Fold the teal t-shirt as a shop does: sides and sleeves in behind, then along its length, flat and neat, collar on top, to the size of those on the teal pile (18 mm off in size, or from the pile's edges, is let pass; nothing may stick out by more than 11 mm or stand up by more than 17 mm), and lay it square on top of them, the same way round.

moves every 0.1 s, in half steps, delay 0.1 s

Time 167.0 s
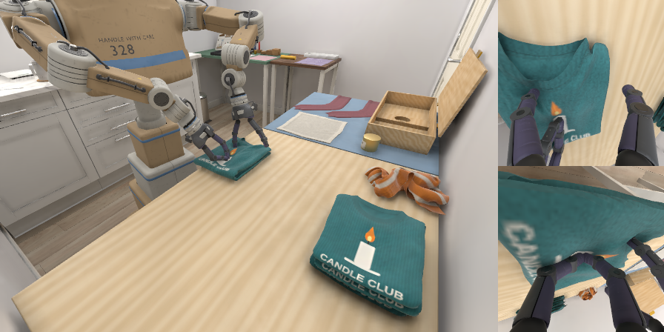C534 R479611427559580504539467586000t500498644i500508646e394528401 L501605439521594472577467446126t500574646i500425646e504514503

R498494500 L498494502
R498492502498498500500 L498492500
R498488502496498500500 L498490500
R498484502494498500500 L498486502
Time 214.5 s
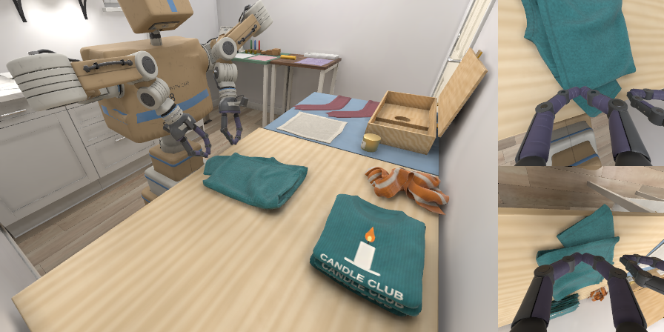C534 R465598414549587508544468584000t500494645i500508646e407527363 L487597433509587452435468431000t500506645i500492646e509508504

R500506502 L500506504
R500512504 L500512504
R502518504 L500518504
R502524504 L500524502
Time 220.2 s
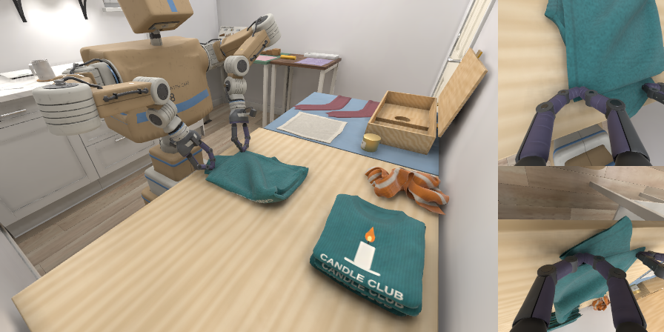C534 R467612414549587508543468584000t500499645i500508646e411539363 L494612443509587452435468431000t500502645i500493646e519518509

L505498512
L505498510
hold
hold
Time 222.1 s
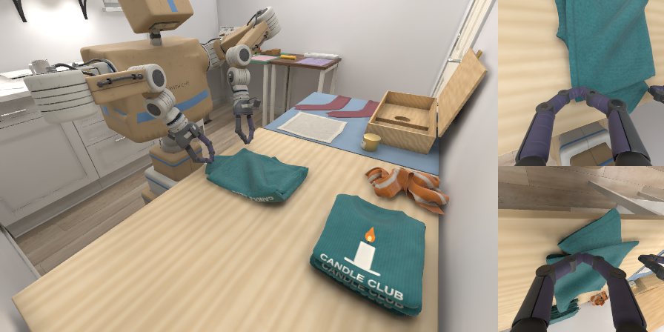C534 R467604414549587508543469584000t500492644i500507644e411532363 L500603444512587452433471432000t500508644i500493644e519512515

R509482513496498500500t500481502 L542476474501506490500i500481503
R513484519494498502500e527472520 L548478469501506490500
R517484523494498502500i500504500e532462530 L550480463503504490500t500502500
R520484527492496502500t500499500i500501500e536462534 L553480459501506488500i500499500
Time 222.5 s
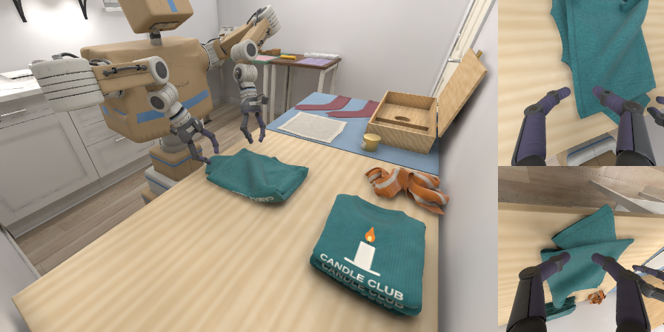C534 R470601417548588505543472586035t500474646i500525647e416526368 L510598437516587453429477434035t500526646i500475647e518512514

R520486527492496502500e538474536 L553482459501506486500
R524488532492496502500t500501500e540474540 L555484457501506486500
R526488534490494499500i500499500e537466546 L551486457501504488500t500499501i500501500
R526490534490494501500e537468550 L546490461499504488500
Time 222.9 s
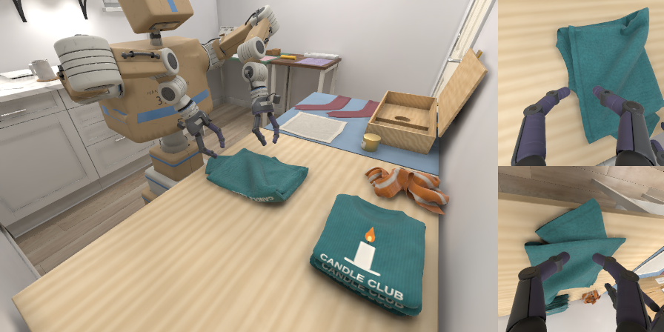C534 R475599423547588501540478589034t500474646i500525647e424519377 L521596428521586453424484437035t500526646i500475647e516512510

R524492532490496501500e535480546 L540492464499504488500t500499500
R524494530492496502500e533492544 L534496466499502490500
R522496529492496500500 L530500470498502492500
R522498529492496500500 L528500470499502490500
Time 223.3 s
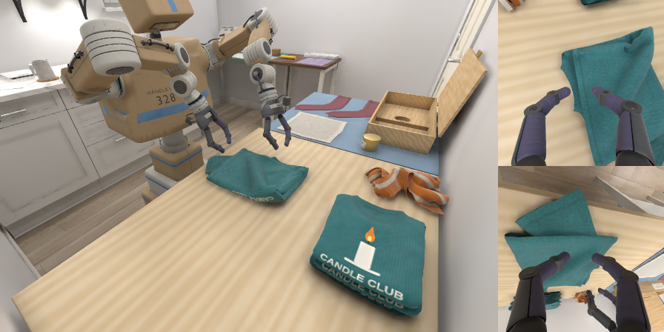C534 R481598429546589496537484591033t500475646i500525647e431515387 L529595420526584452422489439033t500525646i500476647e514514505

R520500529492498502500e525490544 L526502471501502490500
R520502527492498502500e523484549 L526506471500502492500
R522504527492498500500e523488553 L524508471498502492500
R524508530492496500500e523498547 L522510471498500492500
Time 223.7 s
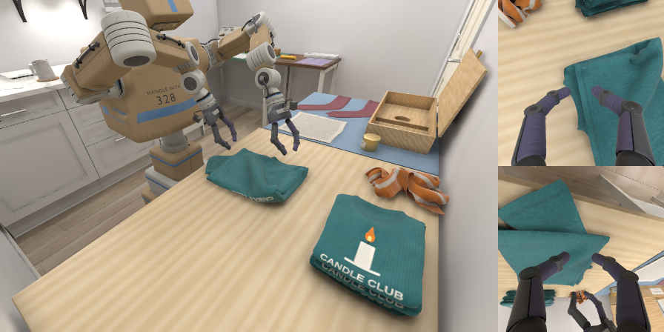C534 R486599435545589492536490593033t500475646i500525647e437512397 L535597414530582452420494440033t500525646i500476647e512518499

R522510529492496502500e523506545 L522514475498500492500
R522508527492498502500e523512543 L518512475498500492500
R521508525492498502500e522516537 L515514479498500492500
R517510523494498500500e520520531 L511512483498500494500
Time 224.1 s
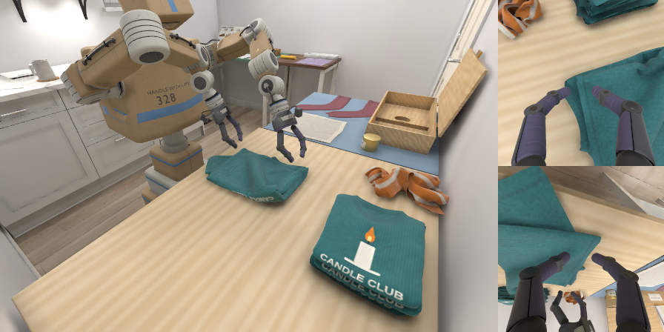C534 R491601440544589487534496594033t500475646i500525647e441514407 L540600408534580452420498440033t500525646i500476647e509523494

R513508519494498500500e517520523 L507510486498500496500
R511506515e515524515 L507508488498500496500
R507504510496500500500e511522509 L504506492
R504502506e508520502 L502502496e502518494
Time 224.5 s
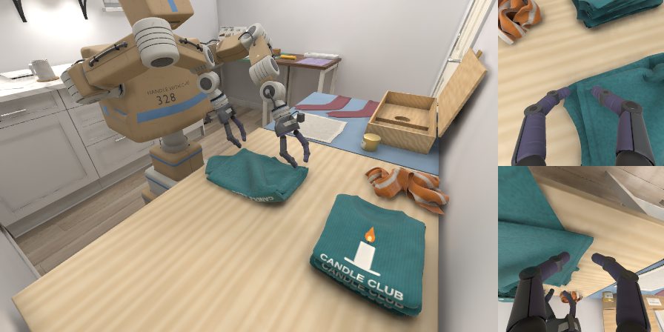C534 R494603443544589485534499594033t500475646i500525647e444518411 L542603406536579451420499440033t500525646i500476647e508526491

R500500504e506514500 L500500498e500516496
L498498500e502510500
R498498502
hold
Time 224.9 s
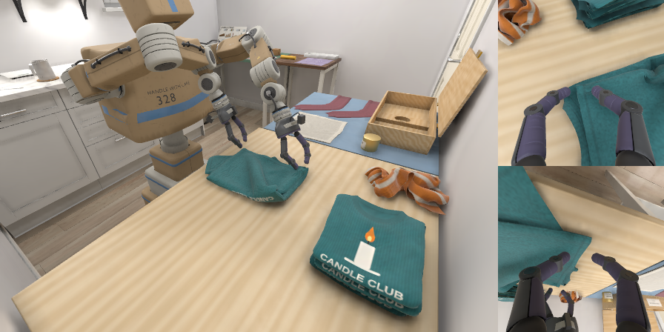C534 R494604444544588484534500594033t500475646i500525647e445519412 L542603405536579451420499440033t500525646i500476647e509527491

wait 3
R496498498 L496496502
hold
R496498500
hold
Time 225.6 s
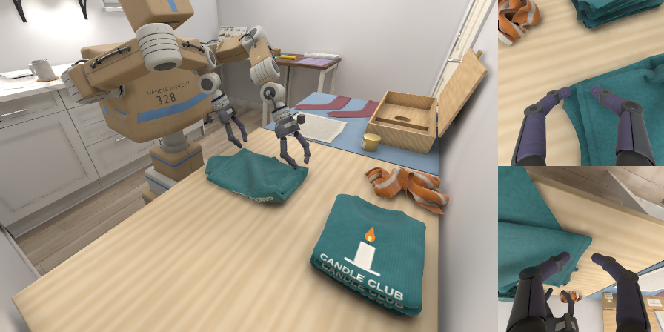C534 R494604443544588484534500594033t500475646i500525647e445519411 L542603405536579451420499440033t500525646i500476647e509527491

hold
R498498500t500499500i500501500 L498500502t500501500i500499500
R498502500 L498502502
R498506500500502500500 L498506502
R498510498 L498510500500500498500
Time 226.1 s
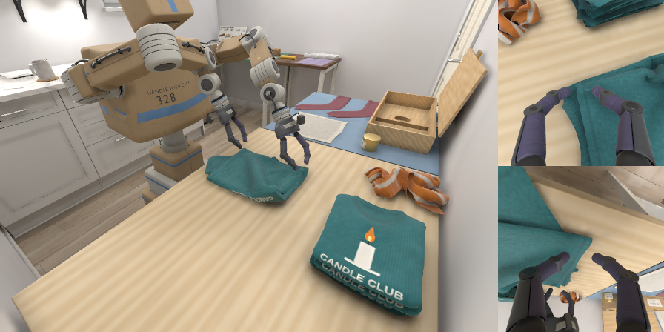C534 R494605443544588484534500594035t500474646i500525647e445520411 L542604405536579451420499440035t500526646i500475647e509528491

R498512498500502500500 L496512500e504524498
R496514496500502500500e506522494 L496514500
R496514498500504500500e506524492 L498516502
R498514498 L498514500
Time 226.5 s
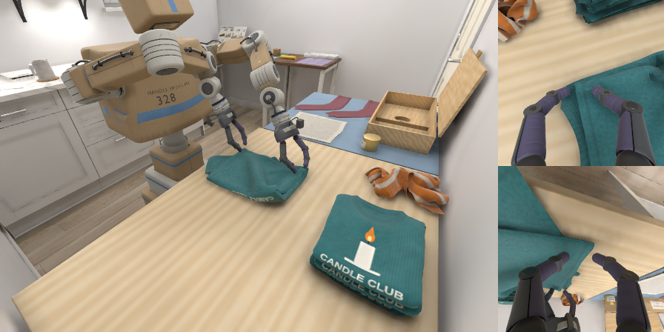C534 R494608443543589483536500593035t500474646i500525647e446523411 L542607405537579451420500440035t500526646i500475647e509531491

R498514498500502500500 L498514502
R498510498500502500500 L498510502
R496506500 L498508502
R498504500498502498500 L498506502
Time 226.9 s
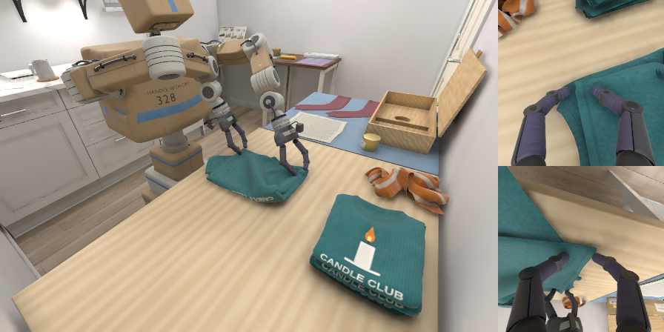C534 R494611442543589483537500593035t500474646i500525647e447526411 L542610405537579451420500440035t500526646i500475647e510533490

hold
hold
hold
L494498500t500497500i500504500
L492498498t500491497i500515495
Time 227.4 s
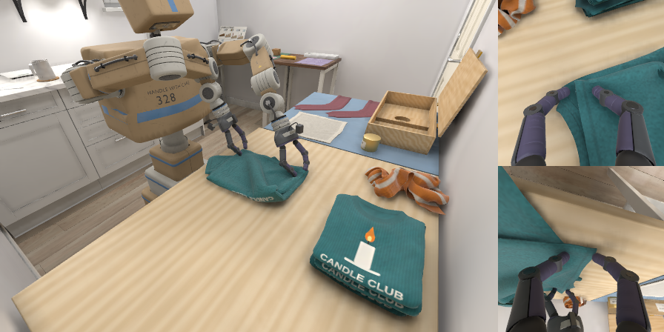C534 R494611442544588482538500593035t500474646i500525647e447526412 L542611405537579451420500440035t500526646i500475647e510533490

L492498498t500480493i500529488
L494498498t500473488i500538479
L494498498t500479491i500528485
L492498498t500482492i500523488
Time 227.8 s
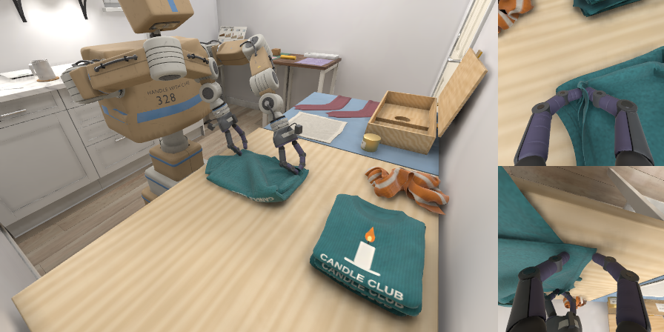C534 R494611442544588482538500593035t500474646i500525647e447526412 L541611404537579451420500440000t500511641i500495640e509534489

hold
L492496500t500481491i500525486
L492496498t500480490i500526485
hold
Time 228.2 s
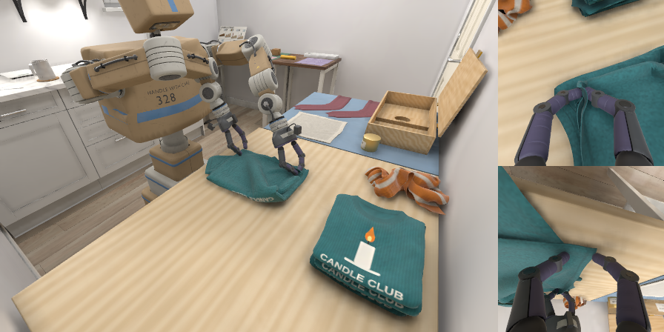C534 R494611442544588482538500593035t500474646i500525647e447526412 L540611404537579451420500440000t500511643i500495641e508534489

L494498498i500527484
Lt500479489
hold
hold
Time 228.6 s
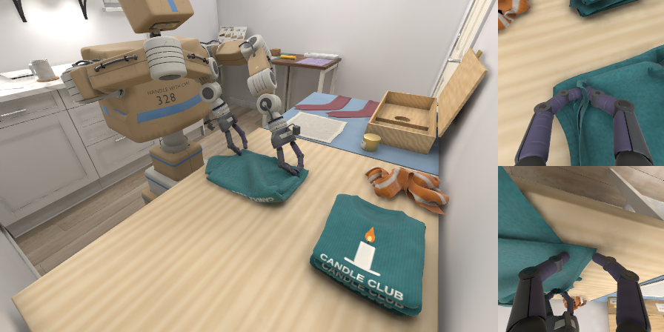C534 R494611442544588482538500593035t500474646i500525647e447526412 L539611403537579451420500440000t500511644i500495642e508534488

Li500528483
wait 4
Lt500478488
R496500500
R496502500
R498502500
R498502502
R498502502
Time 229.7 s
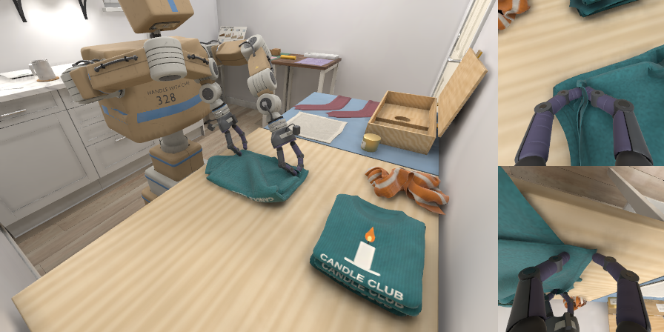C534 R494612442544588482538500593035t500474646i500526647e447526412 L539611403537579451420500440000t500511644i500495642e508534488

hold
Rt500500501
R496502500502500500500t500503500i500494499
R496502496t500512497i500481494
R496502496t500522492i500468486
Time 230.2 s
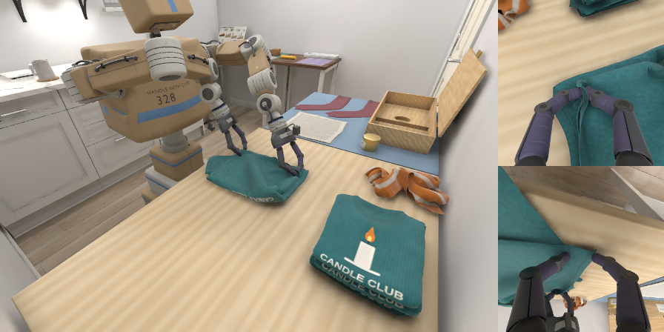C534 R493612441544588482538501593024t500478645i500519645e447526411 L539611403537579451420500440000t500511644i500494642e508534488

R496500498t500526489i500466482
R496498498t500519491i500476487
R496498496t500513496i500484494
R496500496t500515494i500480491
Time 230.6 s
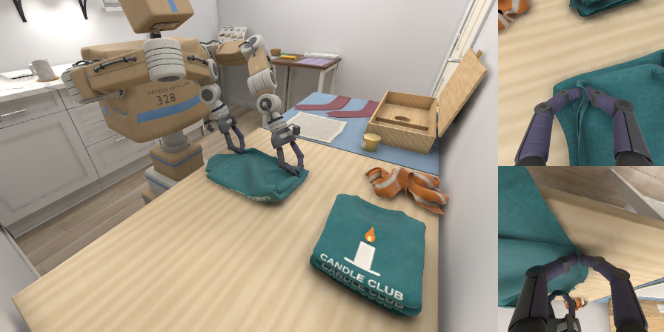C534 R493612441544588482538500593000t500489642i500506641e447526410 L539611403537579451420500440000t500511644i500495642e508534488

R496502496t500516493
R496504496t500519490i500475485
R494502494i500475486
R494502494t500520490i500474485
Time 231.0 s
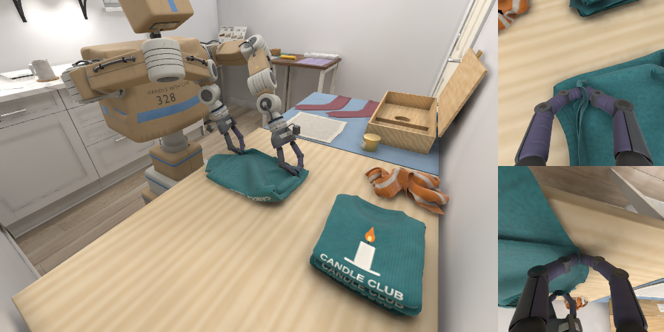C534 R493612440544588482538500593000t500489643i500506641e447527409 L539611403537579451420500440000t500511644i500495642e508534488

R496502494
R496502494t500520489i500473484
Rt500520489
R496502496
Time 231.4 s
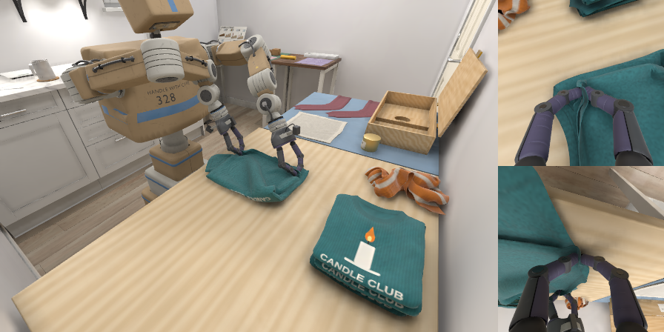C534 R492612439544588482538500593000t500490643i500506642e446526408 L539611403537579451420500440000t500511644i500495642e508534488

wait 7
R496500500
R496498500 L498494502
R498492500e496486500 L498490502
R498482500t500521489e494476504 L498484502
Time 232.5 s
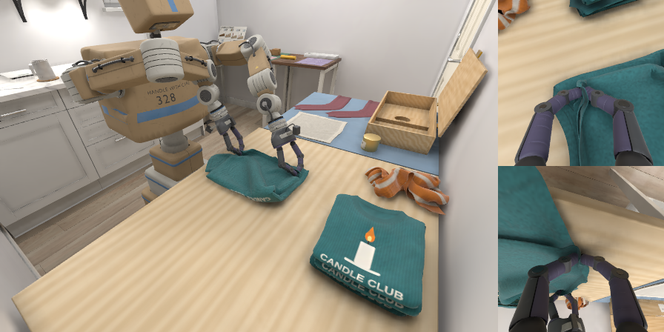C534 R492612439544588482538500593000t500490643i500506642e446525408 L539610403537579451420500440000t500511644i500495642e508533489

R496474500e492472504 L496478502
R496466500i500472483e488462503 L498472502
R496462498e484456505 L498466502
R494460498e484464499 L498464502
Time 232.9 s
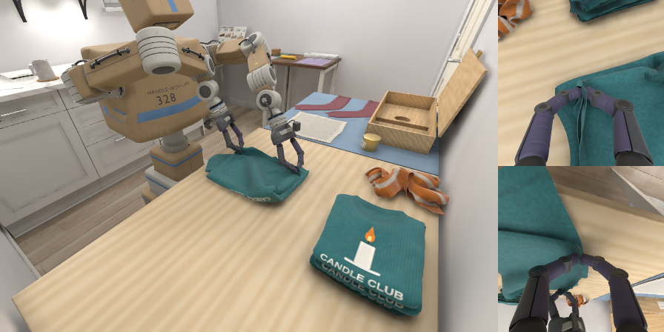C534 R492607438544588482538500593000t500489644i500506642e444517410 L539606403537579451420500440000t500511644i500495642e508530489

R494462498t500522488e486474493 L498464500
R494462496 L498464500
R492462496 L496466500
R492462496e480470495 L498466500
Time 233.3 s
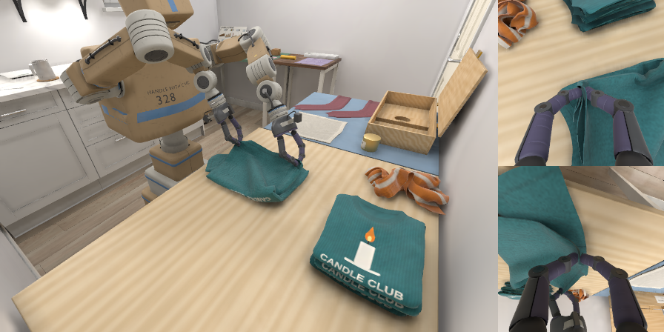C534 R491599437544588482538500593000t500489644i500506642e440511408 L539599403537579451420500440000t500511644i500495642e507526490

R492464494e476462501 L496466500
R490464491e476466497 L496462500
R489464491 L496464500
R489466489 L498466498
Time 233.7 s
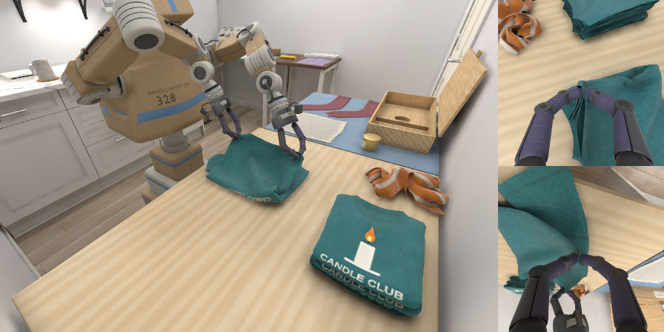C534 R490592436544588482538500593000t500489644i500506642e436504408 L539592403537579451420500440000t500511644i500495642e505522490

R489468487 L498466498
R491472489 L496468498
R490476491 L496472498
R492482496 L496482500
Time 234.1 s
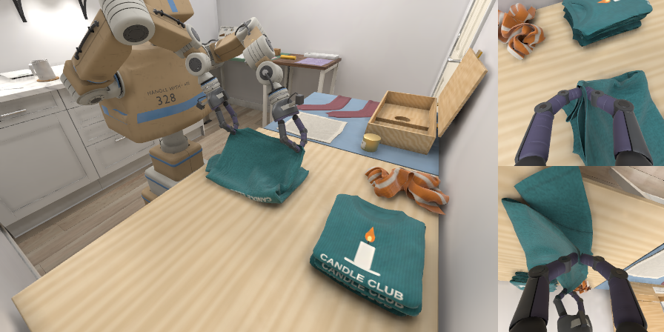C534 R488586433544588482538500593000t500489644i500506642e432501405 L538586402537579451420500440000t500511644i500495642e503520490

R494488498 L498488502
hold
L498496502
hold
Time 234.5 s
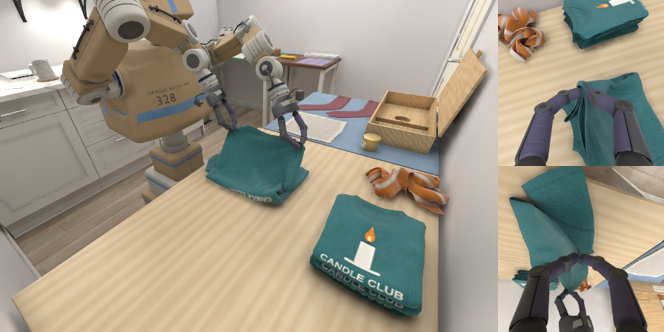C534 R487584433544588482538500593000t500489644i500506642e431500404 L538584401537579451420500440000t500511644i500495642e503519490

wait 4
B500499500
B500491497
R498498500 B501479494
B502465490
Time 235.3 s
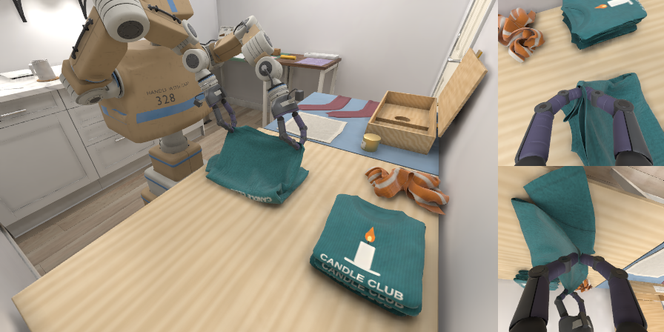C534 R485584430543588481539500592000t500489644i500506642e428500401 L536584398536579450419500441000t500511644i500495642e501519485

B503454486
B504445483
B504438482
B504436481
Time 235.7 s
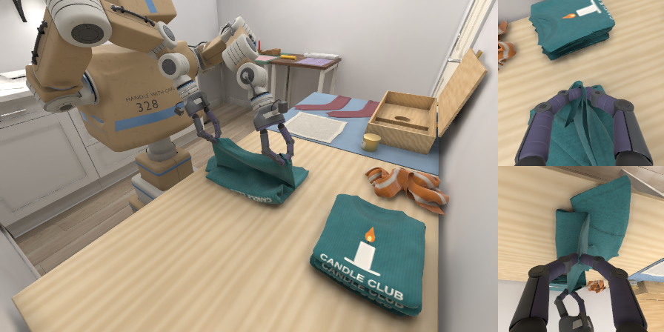C534 R470585406543588480543500590000t500489644i500506642e413500381 L519584373534579449417500445000t500511644i500495642e489519462

B503436481
B503440482
B503446484
B503455486
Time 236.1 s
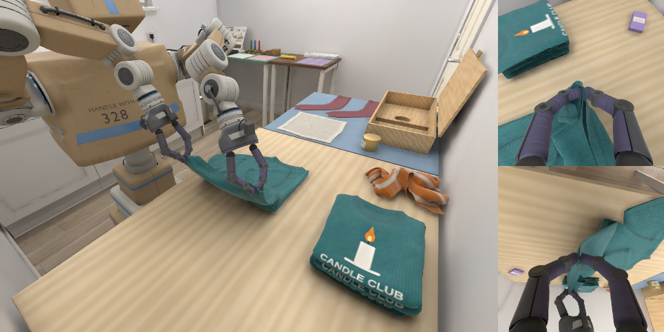C534 R451584382542588478547500588000t500489644i500506642e393500360 L499584346532579447414500449000t500511644i500495642e474519437

B502467490
B501480494
hold
hold
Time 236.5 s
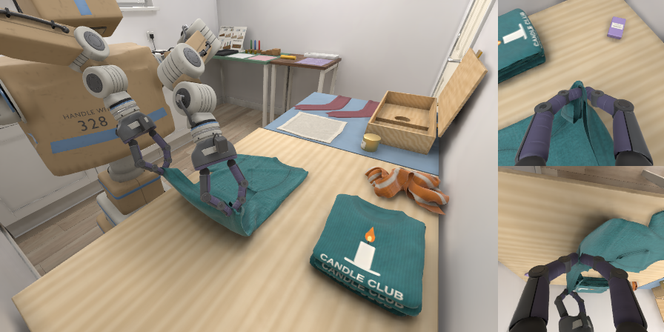C534 R444584373541588477549500587000t500489644i500506642e386500353 L491584336531579447413500451000t500511644i500495642e468519428

hold
hold
hold
hold
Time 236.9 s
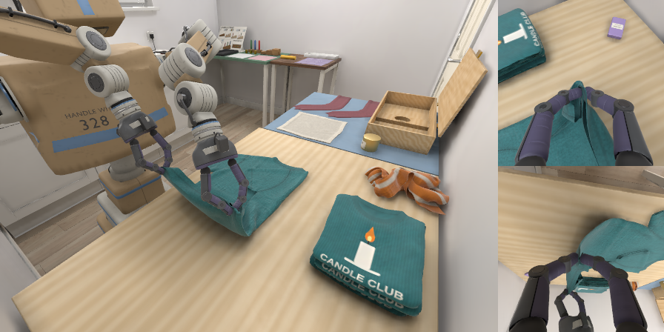C534 R445584374541588477549500587000t500489644i500506642e386500353 L491584336530579447413500451000t500511644i500495642e467519428

hold
hold
hold
hold
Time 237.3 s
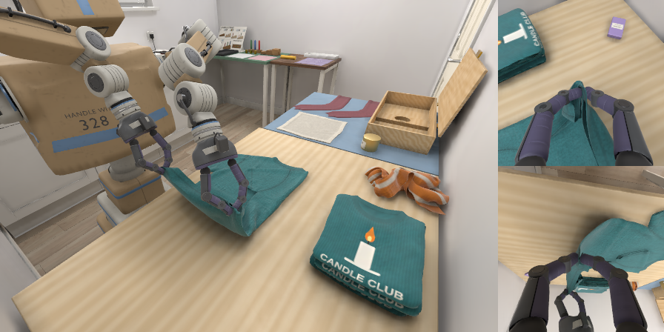C534 R445584374541588477549500587000t500489644i500506642e386500353 L492584336530579447413500451000t500511644i500495642e468519428

hold
hold
hold
hold
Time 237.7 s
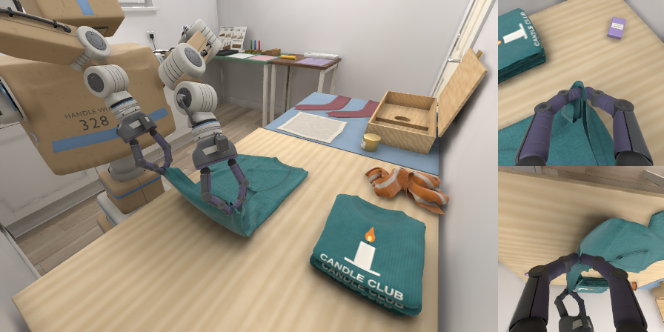C534 R445584374541588477549500587000t500489644i500506642e386500353 L492584336530579447413500451000t500511644i500495642e468519428

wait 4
R496500500 L498498502
R496502498 L496502500498500502500
R494506496498502500500 L494506496498498504500
R490508493498502502500e500496504 L494510494498498504500
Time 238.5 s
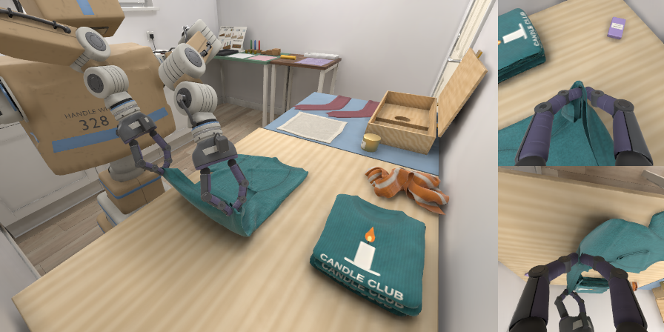C534 R444585373541588477549500587000t500489644i500506642e386501352 L491585336530579446413499450000t500511644i500495642e468520428

R489512491498502502500e500494508 L490516491496498506500
R487516489496504502500e500496506 L491518489494496508500
R485520487496504502500e506506502 L491520489494496508500
R485522485496504502500 L489522487494498508500
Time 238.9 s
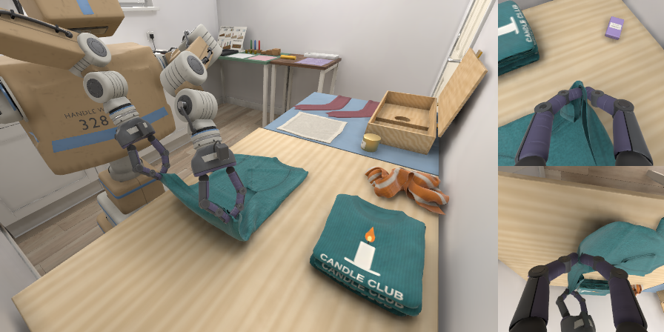C534 R442589371539588474551503586000t500489644i500506642e386500354 L490589333527579445415493448000t500511644i500495642e468524427

R485522485496506504500 L487522487494500508500
R485522487496506504500 L489524487494500508500
R485522489494504504500 L489522487494500506500
R485524487494504504500 L489522487496500506500
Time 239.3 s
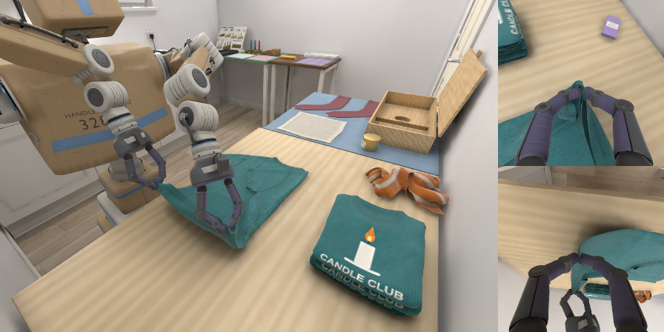C534 R439594367536588470554506584000t500489644i500506642e388502354 L488594330523578441415487448000t500511644i500495642e468528425

R485524487494506504500 L489524487496502506500
R487522487494506502500 L489522489494502506500
R487522487494506504500 L489522489494502506500
R487524487494506504500 L489522489496502506500
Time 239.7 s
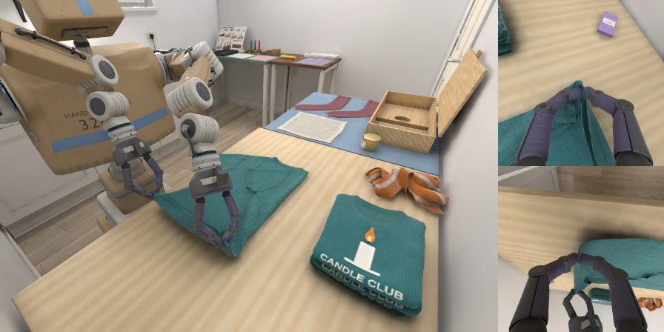C534 R436599364533587464557511581000t500489644i500506642e391505355 L485599327520576439416481450000t500511644i500495642e468533424

R487524487494506504500 L489524489496502506500
R485526487494506504500 L489524487496502504500
R487524487494506504500 L489522489496504504500
R489522487494506504500 L489520489494504504500
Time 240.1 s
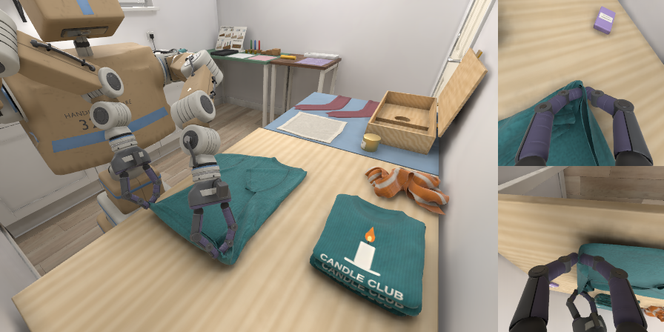C534 R434605361529587459560517578000t500489644i500506642e394509357 L483605324516575436416477452000t500511644i500495642e467538423

R490518491494506504500 L492518494496502504500
R490516493496504504500 L492514496498502504500
R492510496496502502500 L494506498498502502500
R496504498498502500500 L496502500
